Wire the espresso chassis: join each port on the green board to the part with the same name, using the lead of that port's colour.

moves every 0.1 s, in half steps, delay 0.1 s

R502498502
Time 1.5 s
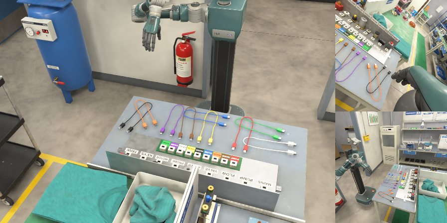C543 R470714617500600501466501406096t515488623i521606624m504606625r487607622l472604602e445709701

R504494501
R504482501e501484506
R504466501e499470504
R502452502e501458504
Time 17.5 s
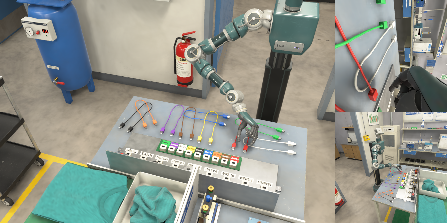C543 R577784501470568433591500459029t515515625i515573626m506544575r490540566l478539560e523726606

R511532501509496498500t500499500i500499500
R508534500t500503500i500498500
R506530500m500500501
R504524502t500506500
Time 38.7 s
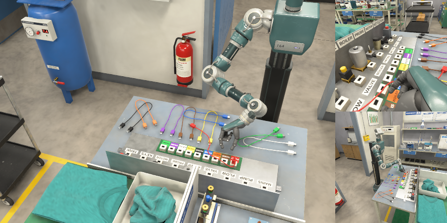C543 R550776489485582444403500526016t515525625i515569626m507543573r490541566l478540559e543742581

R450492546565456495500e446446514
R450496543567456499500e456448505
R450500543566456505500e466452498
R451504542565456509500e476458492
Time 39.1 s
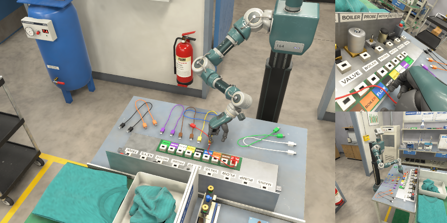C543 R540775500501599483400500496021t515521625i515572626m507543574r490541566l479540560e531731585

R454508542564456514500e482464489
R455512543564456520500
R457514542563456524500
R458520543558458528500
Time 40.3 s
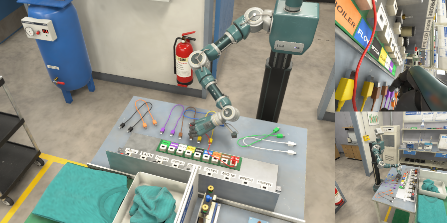C543 R515785523452567557424501435021t515521625i515572626m507543574r490541566l479540560e527722583

hold
hold
hold
R503488524500494500500
R505478550500488500500
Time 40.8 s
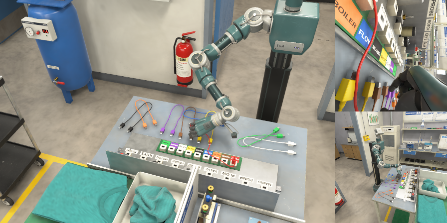C543 R516785523452567557424501435021t515521625i515572626m507543574r490541566l479540560e527723583

R503478575500486503500e463470566
R505490580500488503500
R504508558500492500500
R503522530
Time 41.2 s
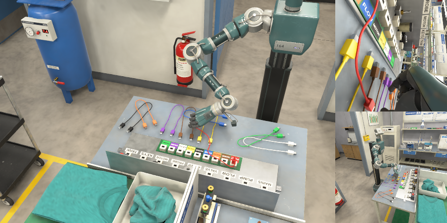C543 R516783538447567551431500428021t515521625i515572626m507543574r490541566l479540560e520718597

R502520509
hold
hold
hold
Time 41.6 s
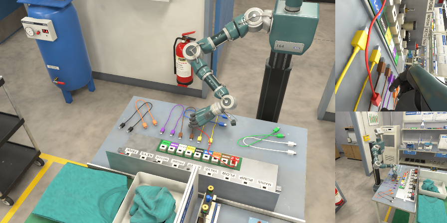C543 R516785538447567551431500428021t515521625i515572626m507543574r490541566l479540560e520718597

R504504504500500503500
R508512506500500506500t500502500i500499500
R507522505i500498500
R504526502
R503524500
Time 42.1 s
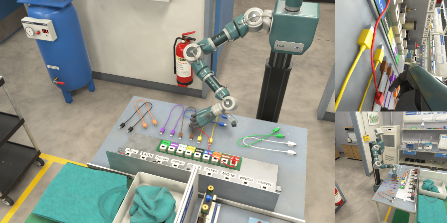C543 R517788539445566551431499428020t515523625i515571626m507543574r490541566l479540560e521720597

R503518500t500502500i500498500
R501510501t500505499i500496499r500499499
R501504501t500502500i500498500r500499500
hold
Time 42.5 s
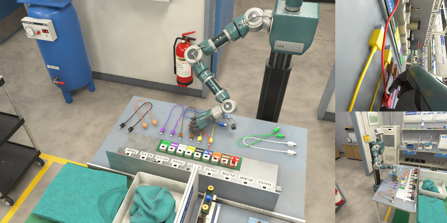C543 R517792539445566551431499428015t515526624i516568625m507543574r490540566l479540560e522722596

hold
Rt500505500i500496500
Ri500495500
Rt500505500i500495500
Rt500505500i500495500
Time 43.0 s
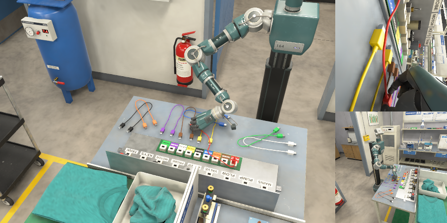C543 R517792539445566551431499428010t515529625i516565626m507543574r490540566l479540560e522722596

Rt499505500i500495500
Rt499503500i500494500
Rt500504498i500495498r500500499
Rt502509497i502491497m500500498r500500498l500500498
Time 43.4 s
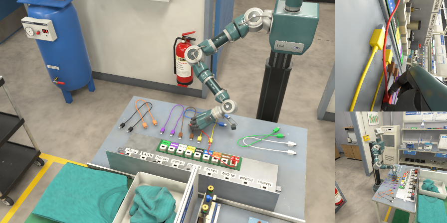C543 R517792539445566551431499428006t515532625i515562626m507543574r490540566l479540560e522722596

Rt502514495i502488495m500500497r500500497
Rm500500497r500500497l501500497
Rt501514496i502487496m500500497r500500497
Rt501513496m500500497r500500497l501500498
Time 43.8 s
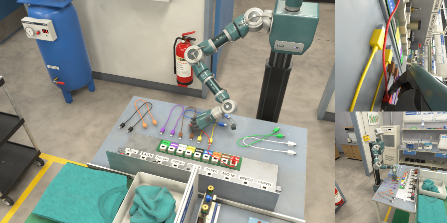C543 R517792539445566551431499428004t515533624i515561625m507543571r490540563l479540558e522722596

Rm500500497r500500497l500500498
hold
Rm500500497r500500497l500500498
R504486499
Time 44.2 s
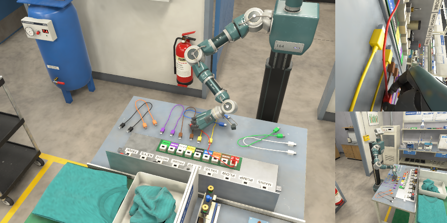C543 R517792539445566551431499428004t515533624i516561626m507543568r491540560l479540555e522722596

R506464492t502514496i502486495m500500497r500501498l500501498
R509430481499500499500m500500497l500501498
R514398465497502494500m500501498r499501499e485462487
R519376450492502488500r499501499e484454479
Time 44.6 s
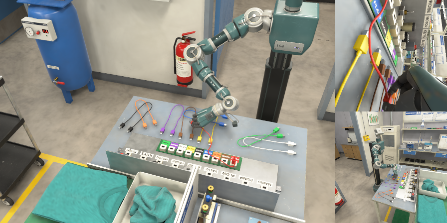C543 R518780535446567551431499428004t515533624i516560625m507544563r490540558l479541552e520718595

R523370442487504482500e487456477
R524374437481506479500t502515495m500501499r500501499l500501499e491462476
R523378433476508476500e496466471
R525382426473508473500e500468465
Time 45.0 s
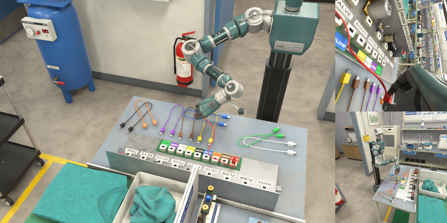C543 R522758524457578545428500430005t515533624i516561625m507545563r490541557l478541551e519711591

R528384423467508470500r500502499
R529388419463510469500
R531394418459512467500
R532400414456514464500
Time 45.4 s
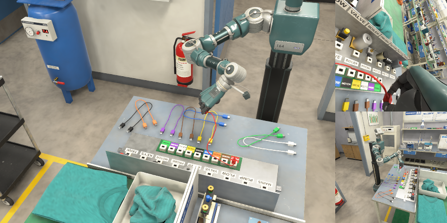C543 R529733504481595524423500436005t515533624i516561625m507545562r490543556l478542551e520705581

R534408410454516464500
R537418404448518464500e521494454
R543430399444520465500e525502456
R549454402445524466500e529514457
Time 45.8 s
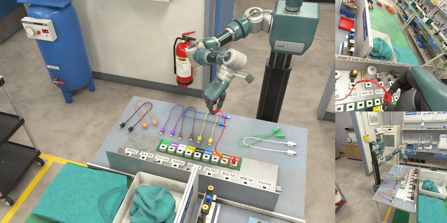C543 R536718486504600494417501445005t515533624i516561625m507545562r490543556l478542551e523704573

R551486408449528471500e536532459
R550528422457532480500
R550570439467536487500
R547604457475542493500
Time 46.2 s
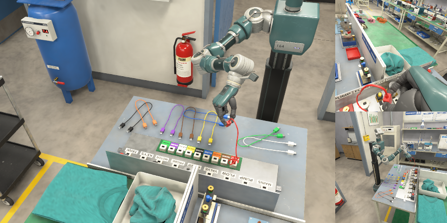C543 R546718466517590460407501463005t515533624i516561625m507545562r490543556l478542551e530709565

R545622470480550496500
R545630475485554498500e569568472
R546632477486556499500e580560466
R551630470486556499500e598552457
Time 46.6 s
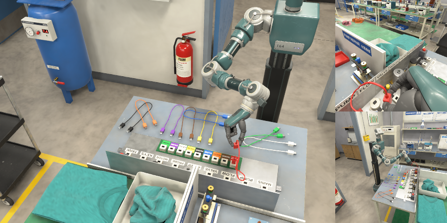C543 R555746458500583444400500501005t516533624i516561625m507545562r490543556l478542551e547726558

R559624460484556501500e622540443
R557612456487548504500e625522441
R546594461490534504500
R527572473494520503500
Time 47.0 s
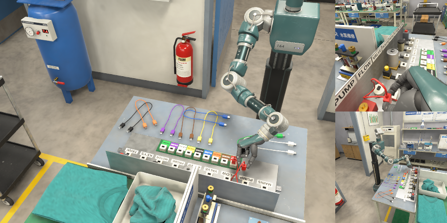C543 R564767451480578441405500531005t516533624i516561625m507545562r490543556l478542551e565732550

R512550486
R506528495
R501510499
hold
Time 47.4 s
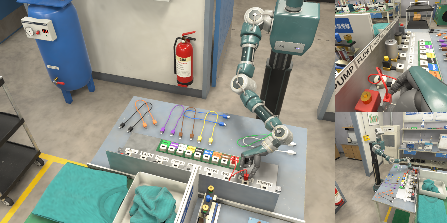C543 R566776448476577440407500537005t516533624i516561625m507545562r490543556l478542551e576732545

R501498501
hold
R504502502
R506508503503496500500
R506512503504496502500
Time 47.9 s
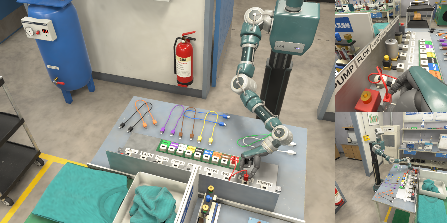C543 R567777448477577441407500537005t516533624i516561625m507545562r490543556l478542551e576732545

R504514502
R503514500
R504512502
R503510503
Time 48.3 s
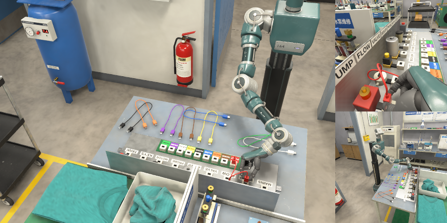C543 R567780448477578442406499535005t516533624i516561625m507545562r490543556l478542551e577733545

R503512503
R501510501
hold
Ri502485495
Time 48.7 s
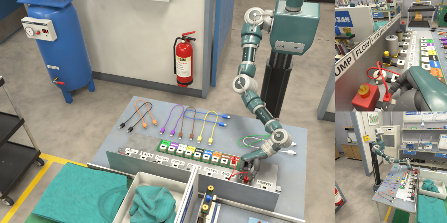C543 R567782448477578441406499535005t516533624i516561625m507545562r490543556l478542551e578733545

hold
hold
R504510502503500500500t502524491i504476490m500500501r500500501
R504516502503500503500t504535483i507465481
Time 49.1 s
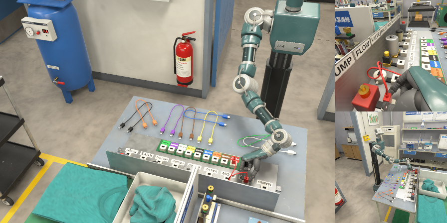C543 R567782448477578441406499535005t516533624i516561625m507545562r490543556l478542551e578733545

R506520503t504536482i507464480e510494493
R504524504503500503500i506463479r499500500e507494493
R504522504e507494493
R506526503504500502500i507464480r500500499e512496495
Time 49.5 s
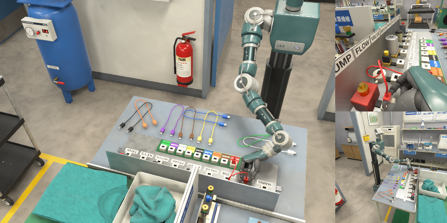C543 R567783448475577442406496535003t517535624i516561625m507545563r490543557l478542551e579732544

R506530503504500502500e514496495
R506532503e512496495
R506532503e510496496
R504532504504500499500e510498496
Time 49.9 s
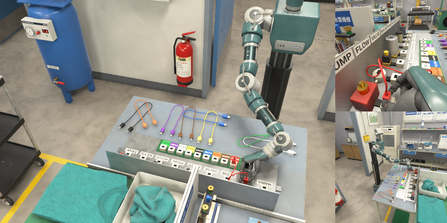C543 R567784448473577442407494535002t520536623i516562626m507545563r490543556l478542551e580731543

R504532504e509498498
Re506500497
hold
hold
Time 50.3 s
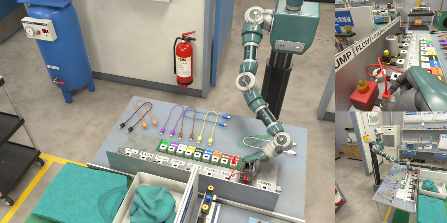C543 R568785448473576442407493535002t521537623i516563626m507545563r490543556l478542551e580729542

hold
R501518501
R499510501
R497500500
R496494498t500526488i505470486m500500499
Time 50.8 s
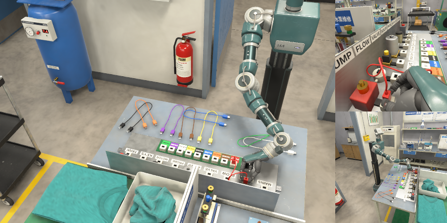C543 R567784448473577442406493535002t521537623i516563626m507545563r490543556l478542551e579729542

R496494498t500509497i501489497m500500499
Rt502500500i501501500m500500501
Rt502499500i501501500m500500501
Rt502499500i501502500
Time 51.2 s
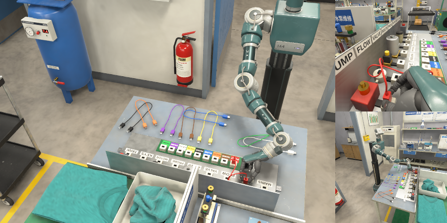C543 R567784448474578443406494535004t519535623i515564626m507545563r490543556l478542551e578729542

Rt501499500i500502500
Rt501498500i500503500
Rt501497499i500502500
hold
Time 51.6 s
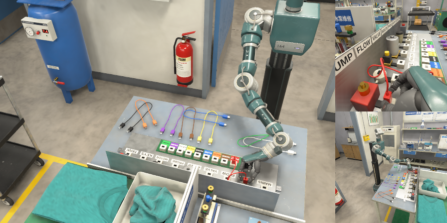C543 R567784448474578443406494535009t521533623i516567626m507545564r490543556l478542551e578729542

Rt500499500
R503496503t497498501i499499500m500499504r500498504l500498504
R503488503496500498500t495497501m499498507r500499504l500499503
R503480503492500497500m499498508r500498507l501498506
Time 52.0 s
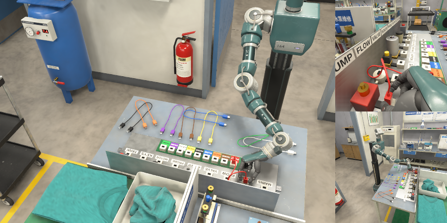C543 R566783448474578443407494535011t520531623i516567626m507545564r490542557l478541552e578729542

R501474504490500495500t497498501
R501474504490500495500r500500503l500500503
R501482501i500499499m500500502r500500502l500500502
Rm500501502r500500502l500500502
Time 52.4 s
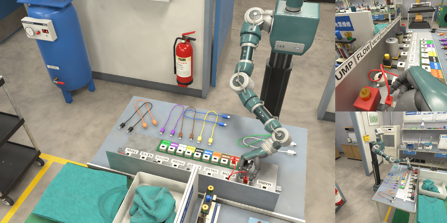C543 R566779448476575439406499535012t516528624i515567626m506543572r490541563l479539557e573730544

Rt499500500
hold
Rt500503500i500498500r500500501
Rt500505500i500496500
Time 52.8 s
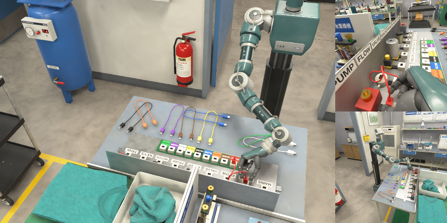C543 R567778448476575438406500535012t515528624i515566625m506544574r490541565l478539559e573730544

Rt500505500
Rt500505500i500496500
Rt500505500i500496500
Rt500504500i500496500
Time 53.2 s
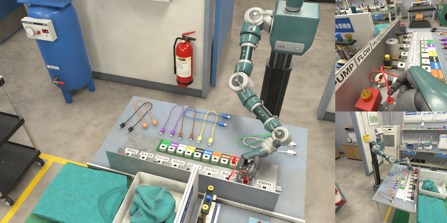C543 R567778448476575438406500535004t515534625i516562625m506544574r490541566l478539559e573730544

Rt499505500i500496500
Rt500505500i501496500
Rt500505500i501496500
Rt500505500i500495500
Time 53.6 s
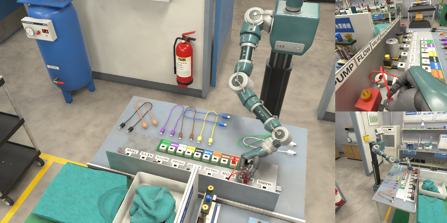C543 R566778448476575438406500535000t515539625i516557625m506544574r490541566l478539559e573730544

Rt500504499i500497499
Rt500509497i501492497m500500498r500500498l501500499
Rt501512496i502490496m500500497r500500497l501500497
R503500503m500500497
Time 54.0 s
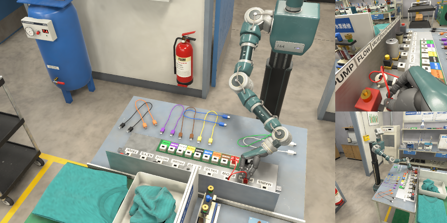C543 R566778448476575438406500535000t515541625i516557626m506544572r490541564l479539558e573729544

Ri502489497m500500497r500500497l501500497
Rm500500497r500500497l501500498
Rm500500497l500500498
Rt500509497i501492497m500500497r500500497l500500498
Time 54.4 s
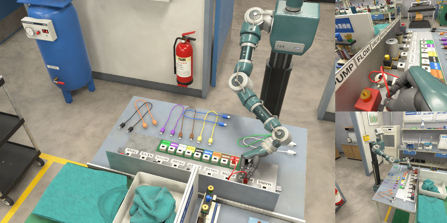C543 R566778448476575438406499535000t515541625i517556626m506544569r490540561l479539555e573730544

R503508503m500500497l500500498
R503516503t500510497i501491497m500500497r500501498l500501498
R504522504t500512496i501489496m500500497r499501498
R504528504t500513496i501488496l500501499
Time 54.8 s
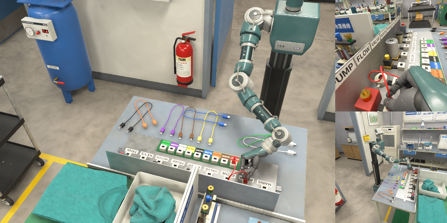C543 R567778448476574437406499535000t516541625i517557626m506544565r491541559l479540553e573730545

R504534504t500514495i502486495m500501498r500501498l500501499
R503536503t499515494i503484494l500501499
R504540504i503483494r500501499l500501499
R504542504503500497500r499501499
